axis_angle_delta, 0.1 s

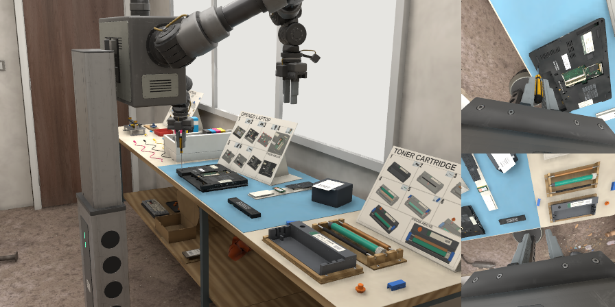R 449 -291 1242, 0 0 -100, -1 -100 0, 30. L 363 422 957, 0 1 -100, 75 -66 0, 14. Base. Camera -498 -1609 1457, 47 85 -24, 88 -48 0

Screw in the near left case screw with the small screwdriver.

right position: 0.0 0.0 0.0
left position: -0.2 0.1 -0.2; rotation: -0.01 0.01 -1.00 31.0; gripper: 0.0
base: 0.0 0.0 0.0
